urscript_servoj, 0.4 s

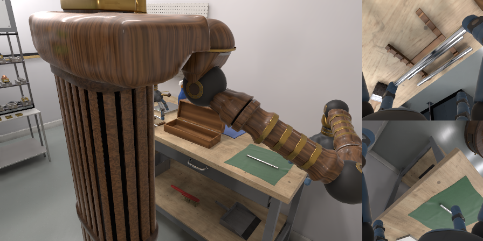R joints 76 65 -86 106 66 -100 -67, 602 -473 126, 0 0 -100, -7 100 0, 195, tips 0 -110 179, 146 0 157, 0 109 179, -146 0 157. L joints 91 72 -98 105 70 -87 108, 525 588 78, 0 0 -100, 3 -100 0, 173, tips 0 97 180, 129 0 170, 0 -96 180, -129 0 169. Torso joints 465. Base. Camera -436 -684 724, 64 66 -40, 73 -69 3
servoj([1.3333, 1.1257, -1.5028, 1.8550, 1.1563, -1.7491, -1.1705]) # right
rq_move(0) # right
set_thumb([0.000, -0.110, 0.179]) # right
set_index([0.146, 0.000, 0.157]) # right
set_middle([0.000, 0.109, 0.179]) # right
set_ring([-0.146, 0.000, 0.157]) # right
servoj([1.5862, 1.2484, -1.7122, 1.8379, 1.2186, -1.5231, 1.8872]) # left
rq_move(29) # left
set_thumb([0.000, 0.097, 0.180]) # left
set_index([0.129, 0.000, 0.170]) # left
set_middle([0.000, -0.096, 0.180]) # left
set_ring([-0.129, 0.000, 0.169]) # left
set_torso([0.465])
set_base([0.000, 0.000, 0.0000])

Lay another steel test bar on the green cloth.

set_index([0.145, 0.000, 0.158]) # right
set_ring([-0.145, 0.000, 0.158]) # right
servoj([1.6323, 1.3270, -1.6316, 2.0853, 1.3270, -1.6397, 2.0562]) # left
rq_move(49) # left
set_thumb([0.000, 0.076, 0.182]) # left
set_index([0.119, 0.000, 0.175]) # left
set_middle([0.000, -0.064, 0.181]) # left
set_ring([-0.115, 0.000, 0.177]) # left
set_base([0.000, 0.000, -0.0004])
